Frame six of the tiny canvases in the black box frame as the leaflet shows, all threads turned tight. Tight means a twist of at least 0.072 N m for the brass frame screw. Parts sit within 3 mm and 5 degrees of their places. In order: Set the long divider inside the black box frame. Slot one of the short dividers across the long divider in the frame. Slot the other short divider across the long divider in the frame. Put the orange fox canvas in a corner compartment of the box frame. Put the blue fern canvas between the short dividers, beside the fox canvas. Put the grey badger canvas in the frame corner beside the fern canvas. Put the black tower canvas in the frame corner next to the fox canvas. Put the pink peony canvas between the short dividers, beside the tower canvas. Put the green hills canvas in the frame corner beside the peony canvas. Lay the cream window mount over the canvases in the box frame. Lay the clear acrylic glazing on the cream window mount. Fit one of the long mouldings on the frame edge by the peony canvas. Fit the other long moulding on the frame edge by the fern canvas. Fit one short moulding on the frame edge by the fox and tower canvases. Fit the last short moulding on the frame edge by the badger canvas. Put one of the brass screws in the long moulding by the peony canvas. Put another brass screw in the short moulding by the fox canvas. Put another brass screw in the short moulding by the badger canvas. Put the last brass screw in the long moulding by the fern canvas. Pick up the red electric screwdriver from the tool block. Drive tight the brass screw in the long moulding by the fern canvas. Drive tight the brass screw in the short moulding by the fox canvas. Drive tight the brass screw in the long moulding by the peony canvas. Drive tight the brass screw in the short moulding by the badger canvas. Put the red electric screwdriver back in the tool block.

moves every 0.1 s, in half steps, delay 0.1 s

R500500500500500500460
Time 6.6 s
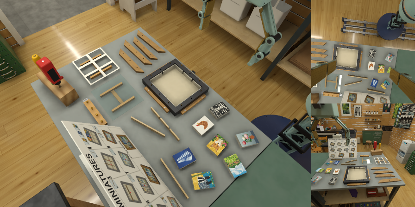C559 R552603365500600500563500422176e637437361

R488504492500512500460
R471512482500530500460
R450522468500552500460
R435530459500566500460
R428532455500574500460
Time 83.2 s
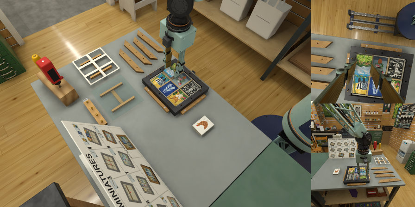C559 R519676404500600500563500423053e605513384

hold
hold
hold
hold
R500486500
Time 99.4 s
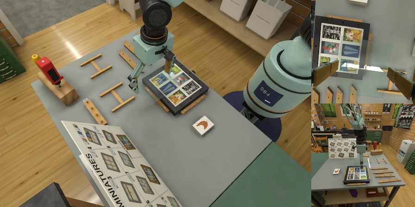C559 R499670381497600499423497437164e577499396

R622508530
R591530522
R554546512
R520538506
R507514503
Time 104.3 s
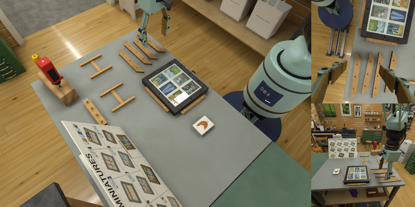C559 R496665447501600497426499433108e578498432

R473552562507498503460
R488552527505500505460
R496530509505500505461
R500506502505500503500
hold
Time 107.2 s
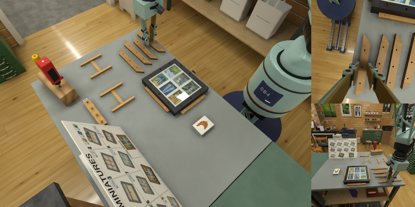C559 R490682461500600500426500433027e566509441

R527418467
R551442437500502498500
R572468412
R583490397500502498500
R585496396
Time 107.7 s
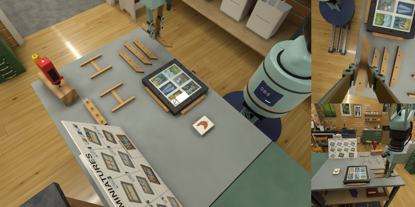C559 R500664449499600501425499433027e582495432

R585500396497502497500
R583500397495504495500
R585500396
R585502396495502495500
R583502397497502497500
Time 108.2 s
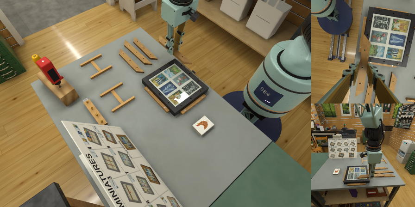C559 R522664422498600502424500435027e596486417

R578508402
R559528427495502497500
R535546457
R515538484
hold
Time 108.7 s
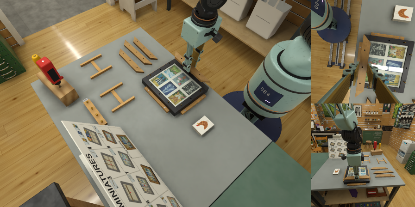C559 R539669401498600502423500436027e601483406

R500500500
hold
hold
hold
R500506500
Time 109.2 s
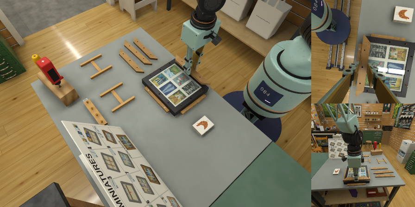C559 R539671401500600500423500437027e599484406

R500512500
R500516500
R500516500
R500518498
R500518500
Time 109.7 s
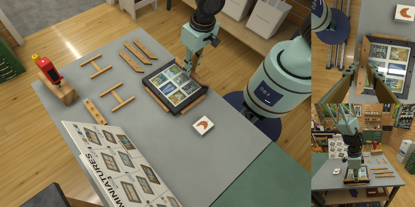C559 R539674401500600500423500437027e597486406

R500510500
hold
hold
R500504500500500500510
R500504500500500500507
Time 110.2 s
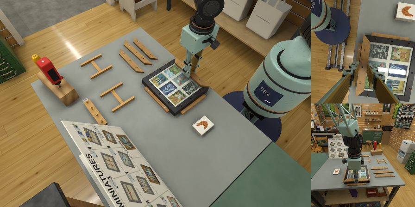C559 R539675401500600500423500437027e595487406

hold
hold
R496484501
R493454504
R473442516
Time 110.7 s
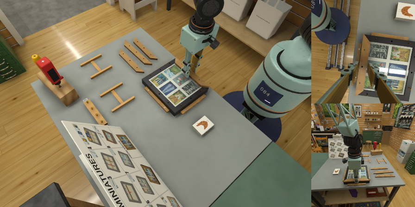C559 R539674401500600500423500436034e595487406

R441454536
R409478551500498498503
R399492560
R393500563
R391504564
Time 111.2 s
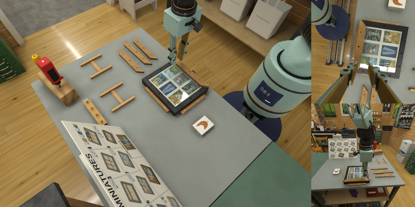C559 R520665412501600499423500436037e594487412

R391502564503498503500
R391502564
R394502565
R392502566503498503500
R395508563
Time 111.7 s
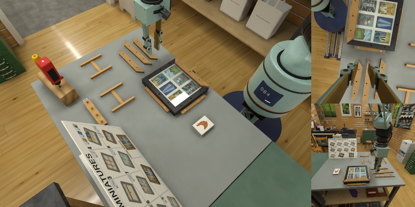C559 R493665428502600499424500435037e577497421

R400516558
R422532546
R453550527
R478550513
R493528504
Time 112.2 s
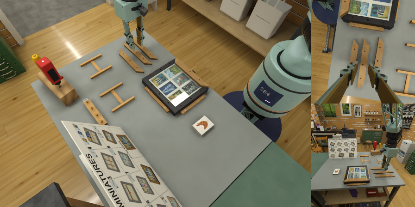C559 R474673440502600499425501434037e562510428

hold
hold
hold
R500522500500500502496
R500538500
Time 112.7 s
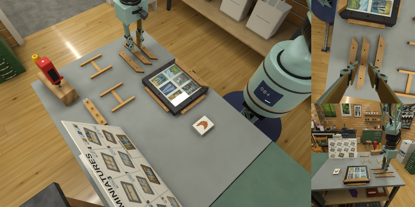C559 R473675440500600500425500434037e561511428

R498546500
R500534500
R500518500
hold
hold
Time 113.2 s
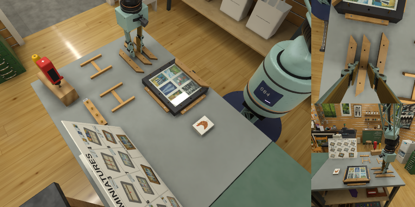C559 R473683440500600500425500434033e556515429

R500500500500500500487
hold
hold
hold
hold
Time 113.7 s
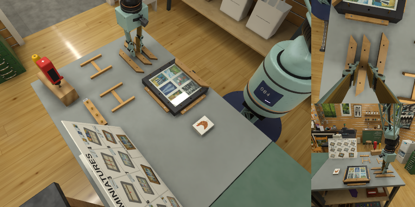C559 R473683440500600500425500434027e556515429

hold
hold
R500500500500500500490
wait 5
R502468500
R502434498500496500500
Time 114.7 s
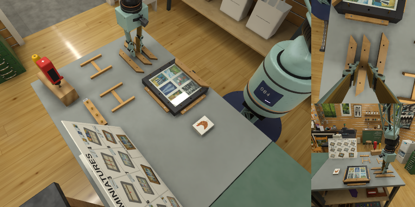C559 R473683440500600500425500434027e556515429

R507412486500482500500
R512420471500464498500
R520442454502440498500
R526466443502424498500
R530488434500416498500
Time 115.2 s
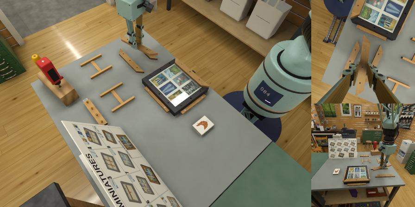C559 R476664433499600500450500413027e567505424

R530496434500414498500
R530500434498414498500
R530500434498414498500
R532500433500414498500
R530498432500414498500
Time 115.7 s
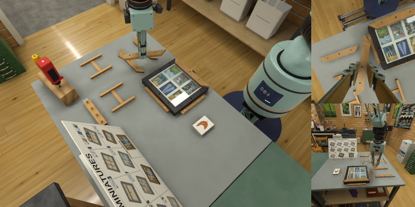C559 R484664416499600501526501403027e573500415

R530500434500414498500
R530500434498414498500
R530500434498414498500
R530498434498412498500
R530500434500412498500
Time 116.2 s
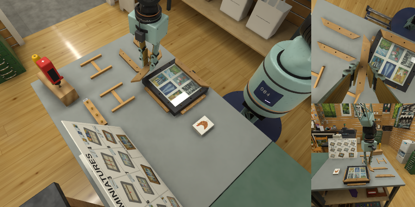C559 R492663398499600501587501451027e577497406

R530500434500414498500
R530500434498414498500
R532500433497414497500
R530502436498416498500
R527510438498422498500
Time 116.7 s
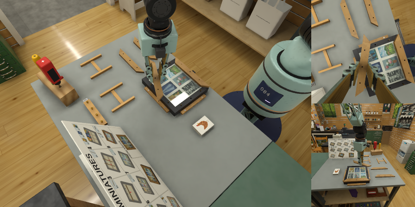C559 R500664381499600501596500528027e582495397

R520528454498440498500
R514542470498460498500
R507534486498480498500
hold
hold
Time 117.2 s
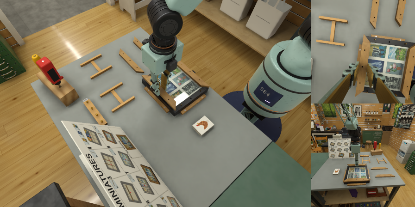C559 R504671372500600500577500564027e580497390

hold
R500500500
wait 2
R500506500
R500512500
R500516500
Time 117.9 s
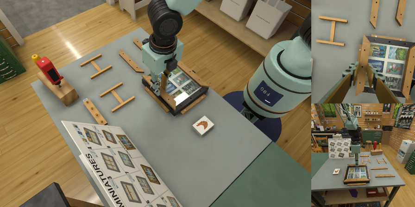C559 R504671372500600500577500563027e580497391

R500516500
R500516500
R500516500
R500510500
R500504500
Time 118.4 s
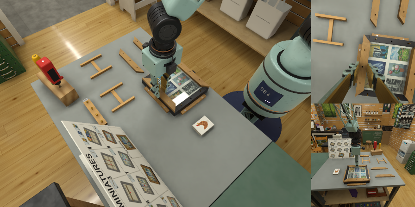C559 R504675372500600500577500563027e577499390

hold
hold
R500504500500500500510
R500504500500500500507
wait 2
R498482502
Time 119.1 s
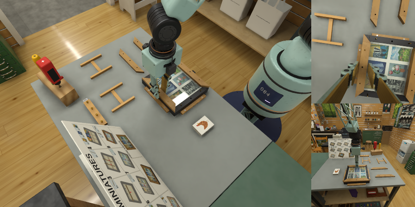C559 R504676372500600500577500563034e577500390

R495456507
R480444529
R456462559
R436484586500498500505
R428496598
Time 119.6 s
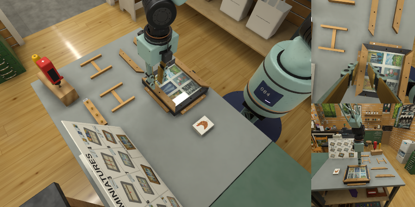C559 R498666380500600500577500563034e580497394

R427500601
R427502601
R429500602
R427502601
R428506598
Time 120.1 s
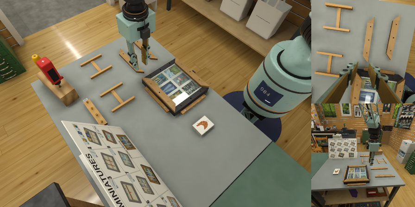C559 R480666406501600499577500564039e569503408

R433514593
R446528576
R468548546
R484546520
R495526505
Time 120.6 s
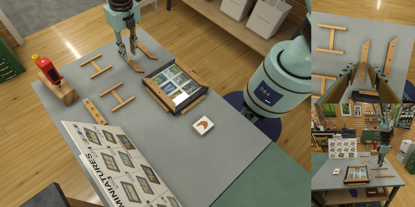C559 R466673425501600498577500564039e558513420

hold
hold
hold
R500522500500500500496
R500540500
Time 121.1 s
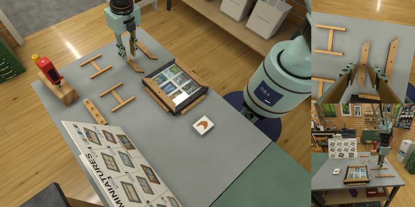C559 R466675425499600500577500564039e557514420

R498548500
R500536500
R500520500
hold
hold
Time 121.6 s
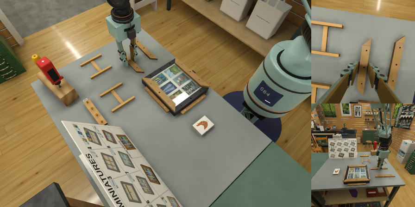C559 R466684425500600500577500564035e552519420

R500500500500500500485
hold
R500500500
hold
hold
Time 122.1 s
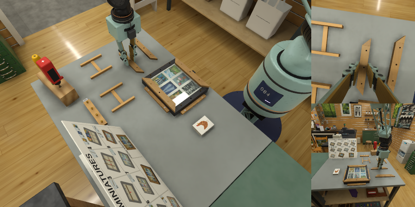C559 R466683425500600500577500564027e552519420

hold
hold
R500500500500500500490
hold
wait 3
R500468500
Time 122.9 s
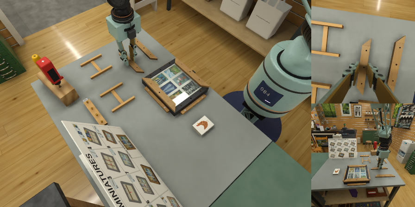C559 R466684425500600500577500564027e552519420

R502438498500502500500
R510414491500506500500
R523418483500514500500
R549434462502530498500
R573458440500544498500
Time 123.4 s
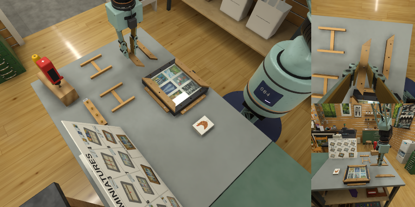C559 R469667422499600500582501558027e561510419

R588482427500554498500
R596494425499558496500
R595500423499558496500
R595502423497558495500
R595498423497560497500
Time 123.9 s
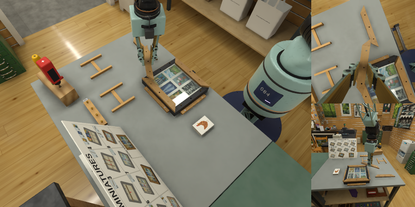C559 R492663403498600501599502512027e577497409

R595500423497560497500
R597500422497558495500
R595502423497558495500
R595500423497560497500
R595502423497560497500
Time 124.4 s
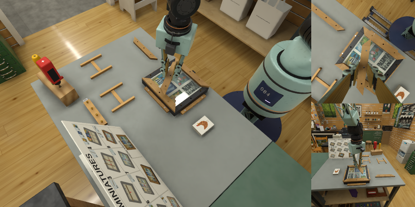C559 R517663384498600502591502458027e592489398

R594504425495556497500
R585514431495552495500
R559532452495536495500
R531548474497520495500
R512538491497508495500
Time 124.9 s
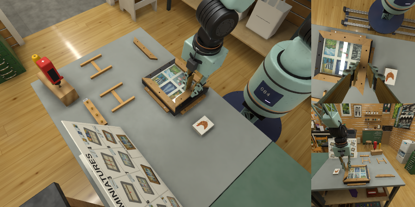C559 R537667367498600501565502424027e602485389

hold
hold
hold
hold
hold
R500506498
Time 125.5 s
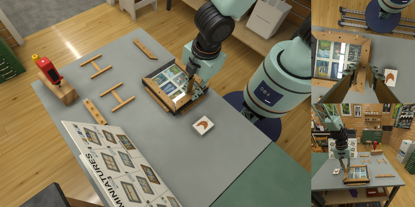C559 R538671367500600500564500423027e598487388

R500512500
R500516500
R500516500
R500518500
R500516500
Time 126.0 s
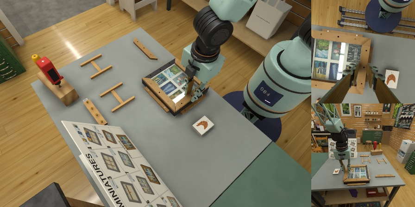C559 R538674367500600500564500423027e596488387

R500510500
hold
hold
R500504500500500500510
R500504500500500500507
hold
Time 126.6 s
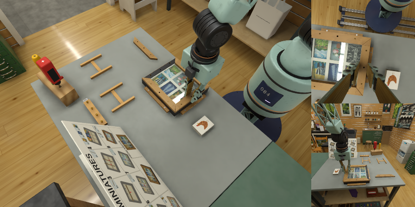C559 R538676367500600500564500423027e594489386

hold
R500484502500502500500
R497454505
R485438524500512500500
R463448554500530500500
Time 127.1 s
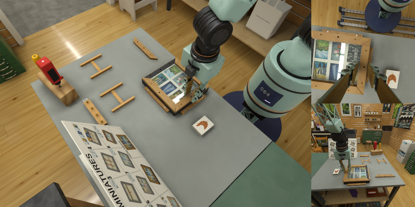C559 R538672367500600500563500422034e597488388

R443472581500544500503
R434488597500552500500
R431498602502556500500
R428502605502558500500
R428502607502558502500
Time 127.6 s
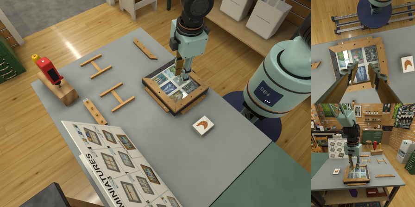C559 R524664387500600499530499405037e595487400

R430502606504556501500
R429500604504556501500
R427502605505556503500
R428502607505558503500
R429502604504556501500
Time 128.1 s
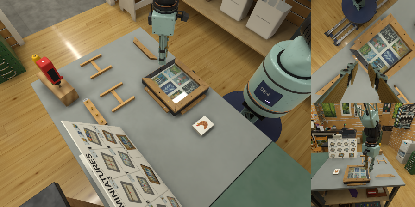C559 R506664414501600498479498402037e584492414

R427502605504556501500
R430502606505556503500
R433508601505554503500
R439520592505550503500
R451538571505538503500
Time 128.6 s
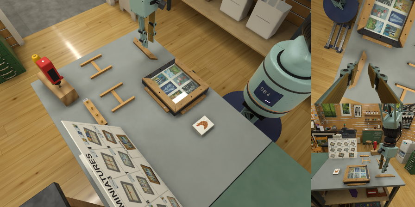C559 R488664440501600498435499424037e573501428

R471556542505524503500
R486552520
hold
R500506502503500503500
hold
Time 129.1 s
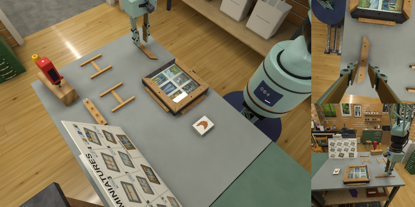C559 R481675451501600499421500438037e564509434

hold
hold
R500518500500500500496
R500538500
R498546500
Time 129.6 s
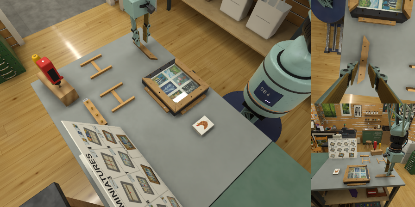C559 R481675451500600500421500438037e564509434

R500534500
R500518500
R500506500
hold
R500500500500500500487
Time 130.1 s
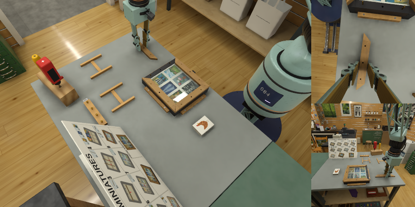C559 R481683451500600500421500438033e560513435

hold
hold
hold
hold
hold
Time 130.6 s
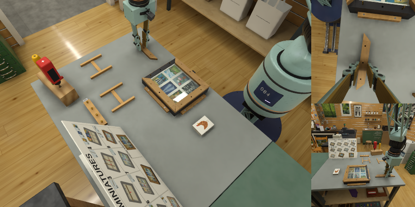C559 R481683451500600500421500438027e560513435

hold
R500500500500500500490
hold
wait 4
R502466500
R503432495500496500500
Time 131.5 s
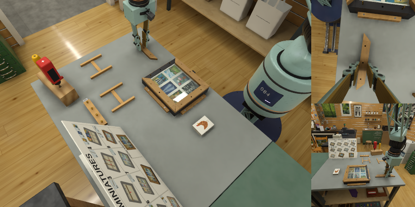C559 R481683451500600500421500438027e560513435

R512410479500478500500
R519424457502458500500
R532448433502436498500
R538474415502420498500
R541494409500412498500
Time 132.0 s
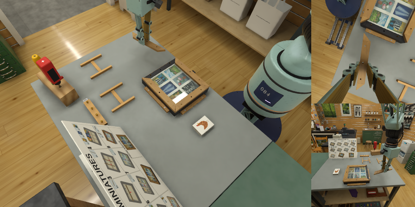C559 R485665440499600501448500415027e572502428

R544500406499410496500
R543500408497412497500
R543502408497412497500
R543500410497412497500
R540504413498418498500
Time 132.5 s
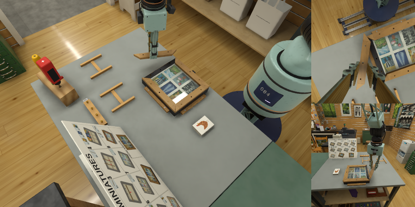C559 R497665416499600502526502404027e579496415

R530522434497436497500
R521538456495458497500
R510534479495480497500
hold
R500500500498500500500
